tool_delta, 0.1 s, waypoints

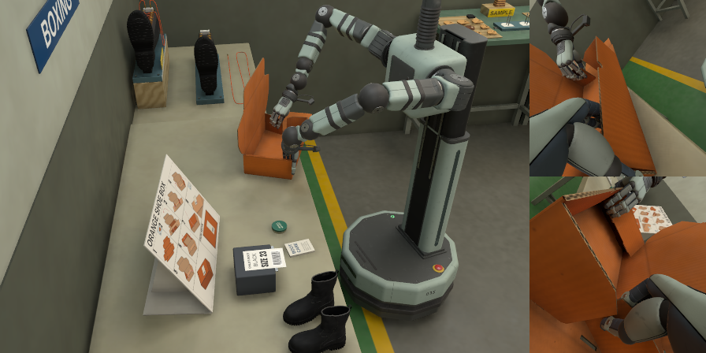R 36 1069 1838, -33 94 -4, -42 -19 -89, 0, tips 13 31 104, 18 41 105, 3 41 104, -10 41 102. L 84 1065 1552, 0 100 0, 7 0 -100, 81, tips 11 10 103, 18 -89 104, 4 -89 106, -10 -89 102. Base. Camera 1890, -1 58 81, 100 1 0

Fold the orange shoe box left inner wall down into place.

R500499502500501499500t503525489i497480489m500497499r500499500 L500502502500500500499t500500500i499500500m500502500r500501500 B500500500
